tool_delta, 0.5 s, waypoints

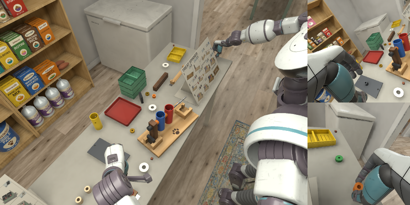R 438 1052 1389, -24 97 -6, -27 0 96, 9, tips 21 34 153, 24 73 155, 9 54 82. L -170 755 340, -5 98 21, 33 22 -92, 47, tips 21 -24 153, 33 -91 155, 9 -92 155. Base. Camera 1907, -4 76 65, 100 6 0

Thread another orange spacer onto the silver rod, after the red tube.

R509404434515521525491t502514496i502487496m500501497 L500501500500500500501t500500500m500500500 B500500500
